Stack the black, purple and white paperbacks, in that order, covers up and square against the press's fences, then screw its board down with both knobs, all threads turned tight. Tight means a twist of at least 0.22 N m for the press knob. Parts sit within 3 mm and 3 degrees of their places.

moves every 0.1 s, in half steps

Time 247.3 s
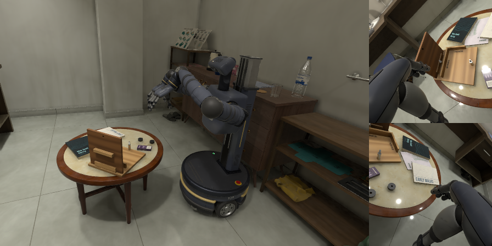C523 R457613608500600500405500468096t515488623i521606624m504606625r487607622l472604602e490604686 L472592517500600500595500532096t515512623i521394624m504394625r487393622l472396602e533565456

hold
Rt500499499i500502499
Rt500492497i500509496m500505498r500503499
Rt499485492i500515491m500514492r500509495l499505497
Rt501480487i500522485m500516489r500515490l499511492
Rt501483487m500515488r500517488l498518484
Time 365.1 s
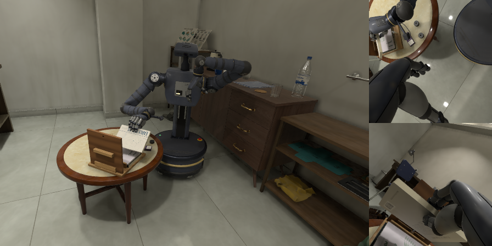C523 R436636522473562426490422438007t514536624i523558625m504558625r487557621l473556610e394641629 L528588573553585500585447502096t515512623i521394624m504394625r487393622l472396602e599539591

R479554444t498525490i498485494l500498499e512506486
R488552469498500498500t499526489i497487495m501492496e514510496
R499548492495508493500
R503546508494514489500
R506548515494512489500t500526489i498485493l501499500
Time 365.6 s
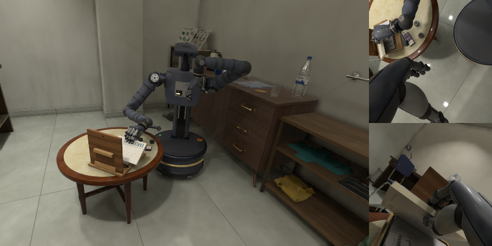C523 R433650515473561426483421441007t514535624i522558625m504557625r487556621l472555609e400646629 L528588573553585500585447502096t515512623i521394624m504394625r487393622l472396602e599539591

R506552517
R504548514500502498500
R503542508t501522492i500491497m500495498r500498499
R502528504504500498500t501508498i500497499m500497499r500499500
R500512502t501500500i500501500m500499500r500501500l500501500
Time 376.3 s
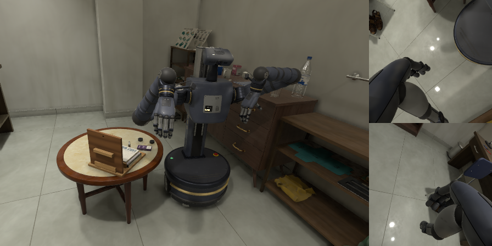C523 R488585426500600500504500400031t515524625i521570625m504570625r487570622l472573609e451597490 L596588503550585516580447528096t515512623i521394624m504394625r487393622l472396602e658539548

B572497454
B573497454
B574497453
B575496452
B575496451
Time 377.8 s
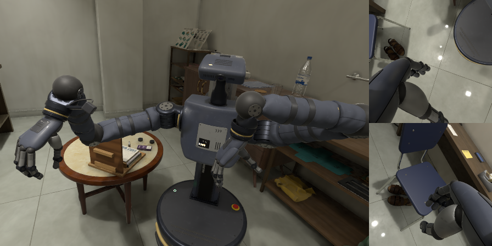C523 R411585361500600500453500412031t515524625i521570625m504570625r487570622l472573609e412597435 L544588372552585489583447483096t515512623i521394624m504394625r487393622l472396602e619539378

B560497463
B557497464
B555498467
B552498470
B548498472
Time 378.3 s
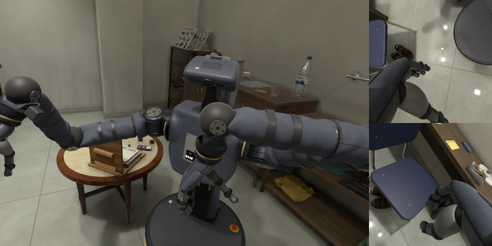C523 R386585352500600500441500419031t515524625i521570625m504570625r487570622l472573609e397597424 L519588344549585482580447472096t515512623i521394624m504394625r487393622l472396602e594539339

B543498474
R500498502 B540499478
B536499480
B532499482
R502498500 B528499485
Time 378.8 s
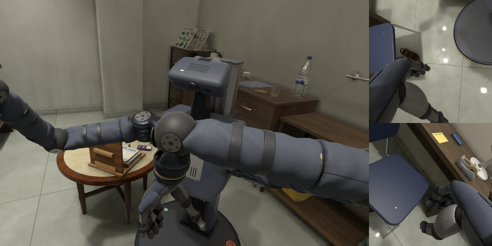C523 R369585348500600500434500425031t515524625i521570625m504570625r487570622l472573609e386597419 L501588327548585477577447464096t515512623i521394624m504394625r487393622l472396602e574539314

R502498500 B524500489
B519500492
B515500492
B511500493
B506500496
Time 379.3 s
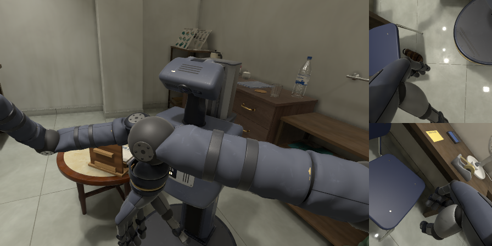C523 R362585344500600500432500427031t515524625i521570625m504570625r487570622l472573609e381597415 L493588321547585476576447462096t515512623i521394624m504394625r487393622l472396602e565539304

L502500500 B501500497
B500500493
B500500485
B500500478
R498502502 B500500472
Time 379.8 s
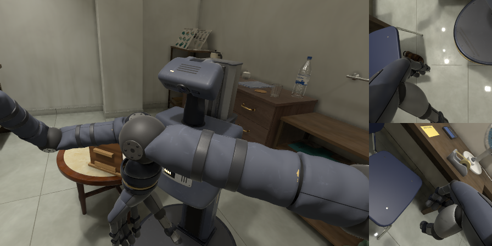C523 R359585351500600500428500430031t515524625i521570625m504570625r487570622l472573609e381597419 L489588322546585473574447459096t515512623i521394624m504394625r487393622l472396602e561539302

B500500465
R498498502 B500500459
R498500502 L498500502 B499500453
B499500448
B500500442
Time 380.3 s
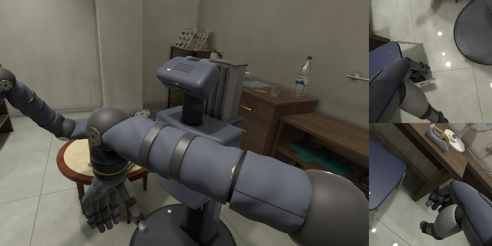C523 R351585380500600500417500444031t515524625i521570625m504570625r487570622l472573609e383597441 L473588328540585466566447447096t515512623i521394624m504394625r487393622l472396602e542539297

B500500437
L498500500 B500500433
R500498502 B500500429
B500500425
R500500502 B499500422
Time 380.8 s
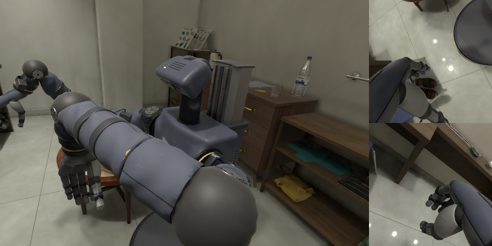C523 R347585426500600500405500468031t515524625i521570625m504570625r487570622l472573609e394597475 L451588343530585457549447431096t515512623i521394624m504394625r487393622l472396602e509539294

B499500420
B500500418
B500500416
B500500416
B499500416
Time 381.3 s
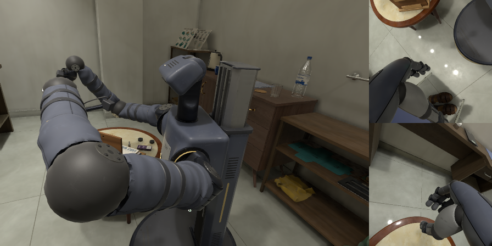C523 R358585479500600500400500499031t515524625i521570625m504570625r487570622l472573609e418597511 L431588368515585449525447419096t515512623i521394624m504394625r487393622l472396602e472539303

B499500417
B500500418
B500500420
B500500422
B500500425
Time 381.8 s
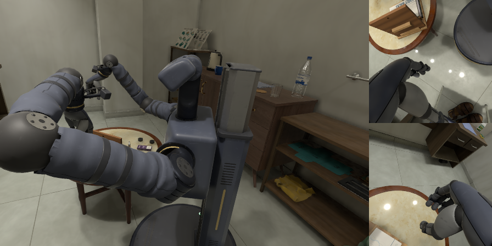C523 R384585524500600500404500529031t515524625i521570625m504570625r487570622l472573609e451597537 L421588396499585447500447415096t515512623i521394624m504394625r487393622l472396602e440539322

B500499429
B499499434
B499499439
R500498498 B500499443
B500499449
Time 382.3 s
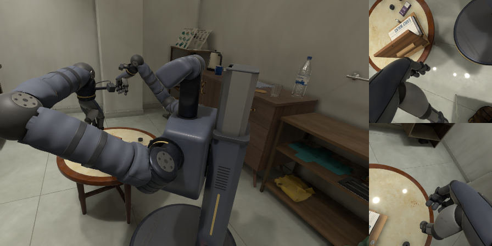C523 R413584552500600500414500551031t515524625i521570625m504570625r487570622l472573609e483597549 L419588419486585449480447418096t515512623i521394624m504394625r487393622l472396602e419539344

B500499456
L500500498 B499499462
R500500498 B499499468
L500500498 B500499474
R498500498 B500499482
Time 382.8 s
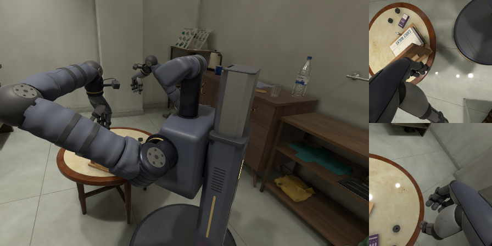C523 R431585564500600500421500561031t515524625i521570625m504570625r487570622l472573609e501597553 L420588432480585451470447421096t515512623i521394624m504394625r487393622l472396602e410539358

R496500499 L500500498 B500499490
hold
hold
hold
hold
R500502500 L500502500 B500500500
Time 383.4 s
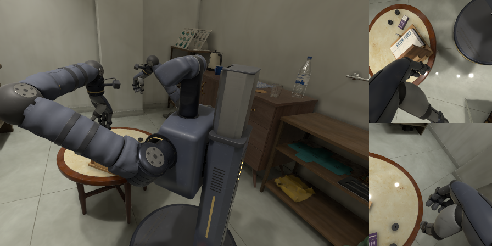C523 R432585565500600500422500562031t515524625i521570625m504570625r487570622l472573609e503597553 L420588432480585451469447421096t515512623i521394624m504394625r487393622l472396602e409539360

R500512500e500512500 L500512500e500512500
R500528500e500528500 L500528500e500528500
R500542500e500540500 L500542500e500540500
R500546500e502546500 L500546500e498544500
R500546500e502544500 L500546500e498544500
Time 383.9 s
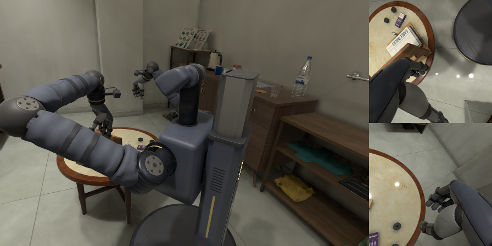C523 R432594565500600500422500562031t515524625i521570625m504570625r487570622l472573609e504605553 L420597432480585451469447421096t515512623i521394624m504394625r487393622l472396602e408547360

R500538500e500538500 L500536500e500540500
R500522500e496526501 L500522500e504528499
hold
hold
hold
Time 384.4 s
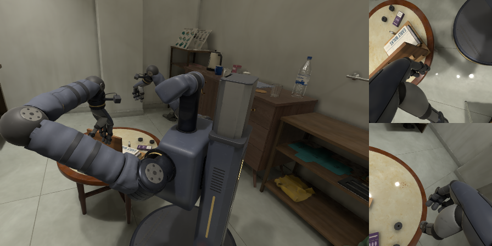C523 R432598565500600500422500562031t515524625i521570625m504570625r487570622l472573609e503610553 L420601432480585451469447421096t515512623i521394624m504394625r487393622l472396602e409553360

hold
hold
L493510507513500494500t500492501i500508501m500508500r500508500l500506503
L488522514529500488500t500489501i500512501m500512500r500512500l500509505
L484528514535500487500t500488501i500513501m500512500r500512500
L482526516535500487500t500488500i500511500m500512500r500512500l501506503
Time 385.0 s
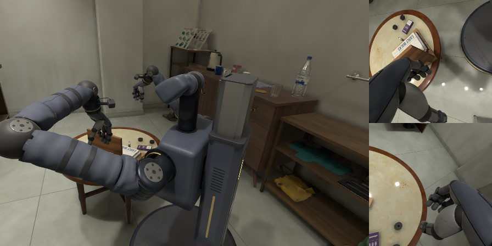C523 R432598565500600500422500562031t515524625i521570625m504570625r487570622l472573609e503610553 L418606435485593466466463414081t515502624i521406625m504405625r488404622l472403606e406559354

L484526516535500487500t500488500i500511500m500512500r500512500l501509503
L484528516534500485500t500488500i500511500m500512500r500512500l500510502
L484528516534500485500t500488500i500511500m500512500r500511500l500511501e496548456
L484528516535498487500t500492500i500503500m500501500r500505500
L484528516535498487500t499500500i500502500m500502500r500502500l500502500
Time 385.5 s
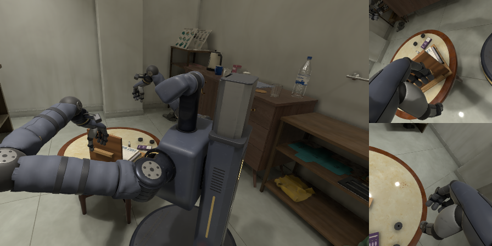C523 R432598565500600500422500562031t515524625i521570625m504570625r487570622l472573609e503610553 L414613441498600498464497407048t515484624i521422626m504421625r488421622l473418609e404573342

L484528516534500485500t500501500i500502500m500501500r500502500l500503500
L484530516534500485500t501490498i500508499m500506499l500503500
L486530516535500487500t500497500i500502500m500503500
L486530516535500487500t500493499i500504499m500502499
L484530516535500487500t499504500i500497500m500500501
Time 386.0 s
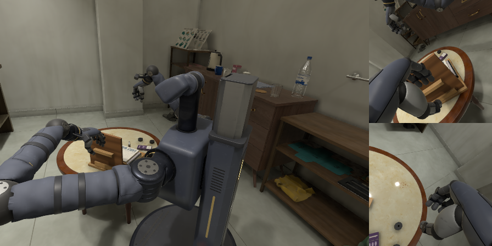C523 R432598565500600500422500562031t515524625i521570625m504570625r487570622l472573609e503610553 L410621447511595530465532412040t515480624i521426625m504424625r488423622l472421609e404589335

L482530516535500487500t500503500i500498500
L484532518535500487500e505558489
L484532518534500485500
L484532518534500485500
L486534518535500487500e509588507
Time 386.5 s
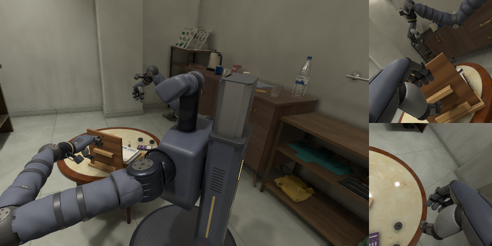C523 R432598565500600500422500562031t515524625i521570625m504570625r487570622l472573609e503610553 L406629453522578558471562427044t515483624i521424625m504424626r488423622l472421609e406607333

L484534518533500488500e514598512
L484534518533500488500e518600518
L486534518535500487500e525602523
L486534520534500485500e530602532
L486534520534498485500e534600542
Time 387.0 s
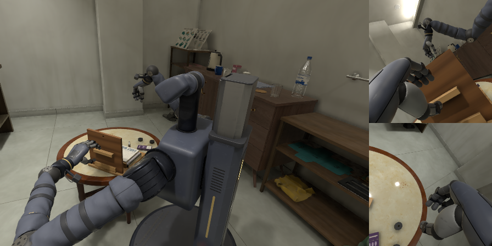C523 R432598565500600500422500562031t515524625i521570625m504570625r487570622l472573609e503610553 L402637459530553579481585451044t515483624i521424625m504424626r488423622l472421609e411634338

L486534520535498487500e539598549
L486534520535500487500e542592559
L485534522532500486500e543584567
L486534520531500488500e541572569
L494522513519500493500
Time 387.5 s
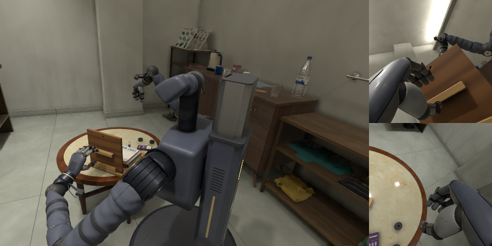C523 R432598565500600500422500562031t515524625i521570625m504570625r487570622l472573609e503610553 L398645465534521591492598480044t515483624i521424625m504424626r488423622l472421609e423657354

hold
L500498500
hold
L501500504t500496500i500504500m500505499r500504500l500505500
L507502519i500505500m500506499r500505500l500506500e509512519
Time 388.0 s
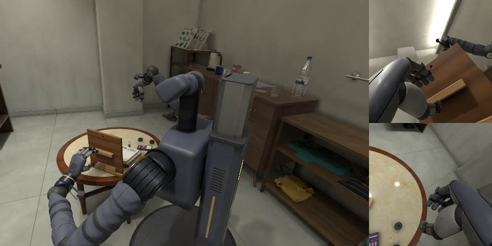C523 R432598565500600500422500562031t515524625i521570625m504570625r487570622l472573609e503610553 L398646466535519592493598483040t515481624i521426625m504426625r488425622l472424609e423659356

L513506537t500496500r500505500l500506500e515520536
L515508540t500497500i500504500m500503500r500504500e516522542
L513508537t500497500e515520540
L512506531t500499500i500501500m500500501e515516534
L509504525t500492499i500504500m500502500e511510525
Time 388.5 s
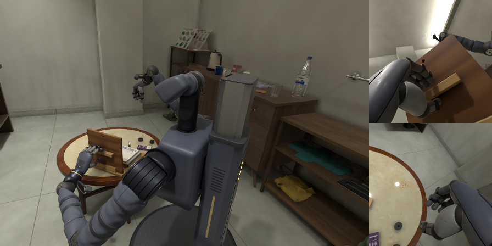C523 R432598565500600500422500562031t515524625i521570625m504570625r487570622l472573609e503610553 L402647476535519592493598483032t515477624i521431625m504430626r488430622l472428609e428664366

L504502514t500499500i500501500m500501500
Lt500494499i500504499m500502499
Lt500502501i500498500m500499500
Lt500499501i500503500m500504500r500504500l500504500
Lt500498501r500505500l500505500
Lt500496500i500504500m500505500r500505500l500505500
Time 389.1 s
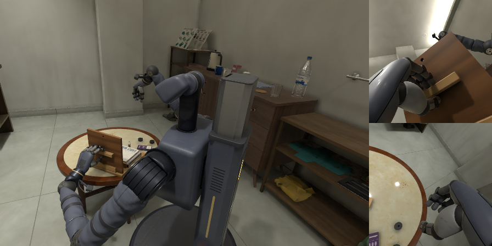C523 R432598565500600500422500562031t515524625i521570625m504570625r487570622l472573609e503610553 L402648477535519592493598483022t515472625i521435625m504435625r488434622l472432609e428664368

Lt500495500i500504500m500505500r500505500l500505500
Lt500496500i500504500m500505500r500505500l500505500
Lt500496500i500504500m500501500r500505500l500505500
Lt500499500i500501500m500501500r500506500l500506500
Lt501488496i500505498m500504498r500502499
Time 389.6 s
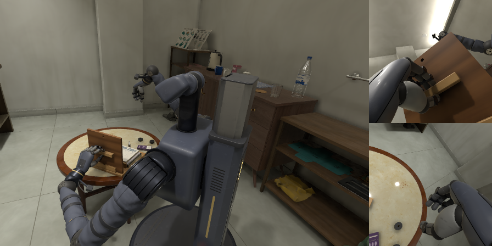C523 R432598565500600500422500562031t515524625i521570625m504570625r487570622l472573609e503610553 L402647477535519592493598483016t515469625i521438626m504437626r487439622l472440609e428664368

Lt502477491i499511496m500507497r500504498
Lt503470487i499515494m500509496r501506498
L502500500500500498500r501505498
Li500516494m501510496
L500500500
hold
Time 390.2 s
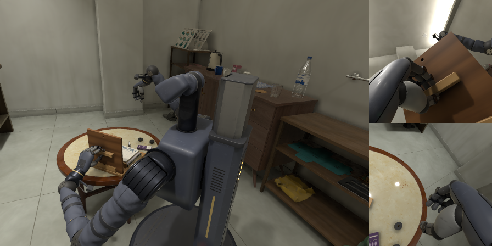C523 R432598565500600500422500562031t515524625i521570625m504570625r487570622l472573609e503610553 L402648477535518592494598483013t516467624i521439625m505438625r488439622l472441609e428665368

hold
L500472500e502504504
L502442500e503504510
L500424502495502505500e491494507
L501424506489502511500t502470487i499514495m500507497r500502499e469476498
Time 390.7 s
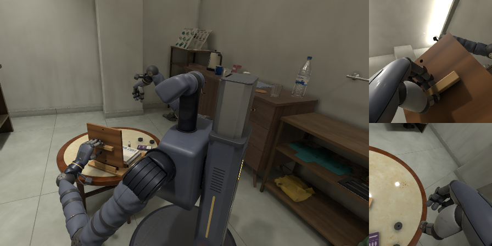C523 R432598565500600500422500562031t515524625i521570625m504570625r487570622l472573609e503610553 L402636478535522591491597480012t517467624i521439625m505440625r488441621l472441609e428665370

L504436514482502516500e448458489
L509452519475502521500
L509466525470502520500t501472488i499516494m500508497
L510476529468502518500
L512486533468502516500
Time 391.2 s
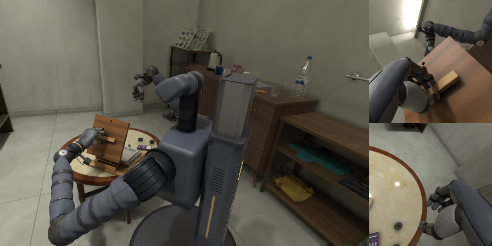C523 R432598565500600500422500562031t515524625i521570625m504570625r487570622l472573609e503610553 L405628484531551580474586456012t517466624i522438625m504439625r488440621l472441609e413650368

L515490534468500514500
L515494534468500514500
L513496535466500515500e457424524
L513500537465500513500e462422531
L513504537465500513500
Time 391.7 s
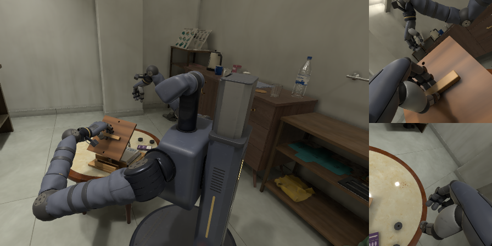C523 R432598565500600500422500562031t515524625i521570625m504570625r487570622l472573609e503610553 L408629493523578559464563431012t517466624i522438625m504439626r488440621l472441609e401631374

L513510535466500515500
L513514535466498515500t500473488m500509496
L515518534467498512500
L515520534467500512500
L515524534466500515500
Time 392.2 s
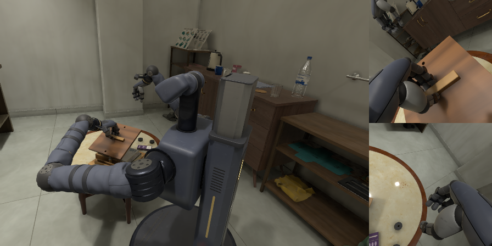C523 R432598565500600500422500562031t515524625i521570625m504570625r487570622l472573609e503610553 L411635502512595530458532415012t517466624i522438625m504439626r488440621l472441609e397615389

L515528536466500515500
L513534535465500513500e515458573
L512536533467500512500e520458576
L512530529471500512500
L511524525475500511500
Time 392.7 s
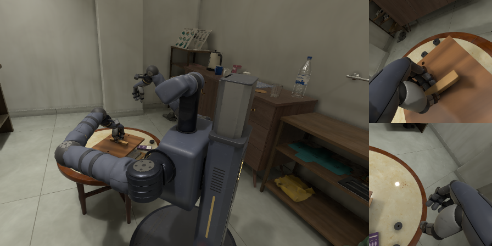C523 R432599565500600500422500562031t515524625i521570625m504570625r487570622l472573609e503611553 L414645510501600500456500410012t517466624i522438625m504439626r488440621l472441609e402604409

L506512513
L502500504496500502500t499473488i499517493
hold
hold
L500498500
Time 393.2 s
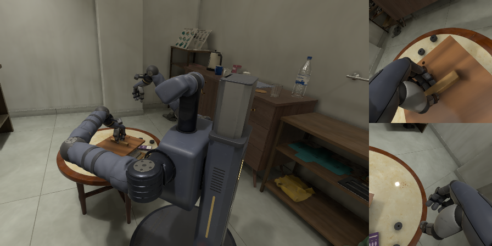C523 R432598565500600500422500562031t515524625i521570625m504570625r487570622l472573609e503611553 L415646511498600496456495410012t516466624i522438625m504439626r488440621l472441609e404603414

hold
L500500500
L502504502500498500500
L502508502
L502508500500496502500
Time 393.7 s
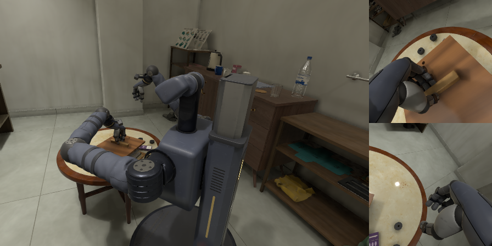C523 R432599565500600500422500562031t515524625i521570625m504570625r487570622l472573609e503611553 L415648511498600496457495410012t516466624i522438625m504439626r488440621l472441609e404604414

L500508500
L500508502500496502500
L502508502t499474489m501510495
L502508500
L500508500
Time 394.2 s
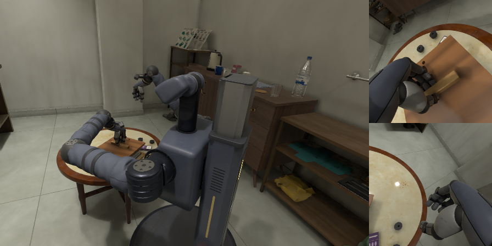C523 R432598565500600500422500562031t515524625i521570625m504570625r487570622l472573609e503611553 L415651511497600496459495409012t516466624i522438625m504439625r488440621l472441609e404605414

L500508500
L500508500
L500508500
L500508500
L502508500
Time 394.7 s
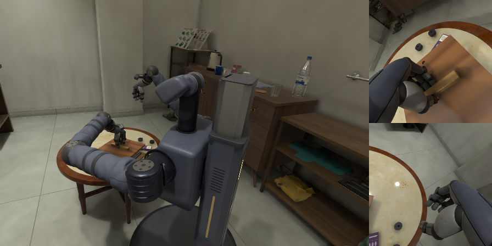C523 R432598565500600500422500562031t515524625i521570625m504570625r487570622l472573609e503611553 L415654512497600496459495409012t516466624i522439625m504439625r488440621l472441609e404607414

L502508498
L500508498
L500508500
L500508500
L502508500
